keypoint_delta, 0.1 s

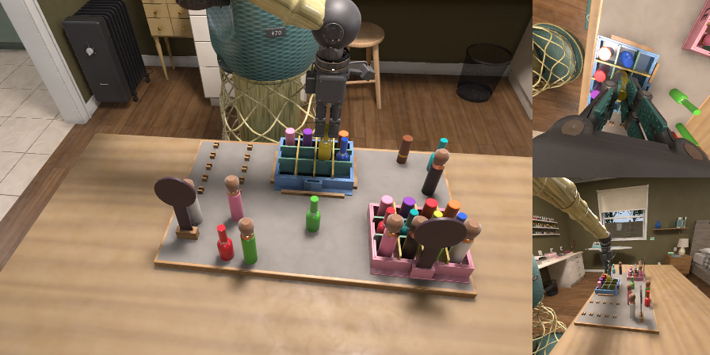R 108 530 651, 0 100 0, -14 0 -99, 11. Camera 679, -3 72 69, 100 5 0

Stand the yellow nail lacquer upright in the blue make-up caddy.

R500527500498499495500499504
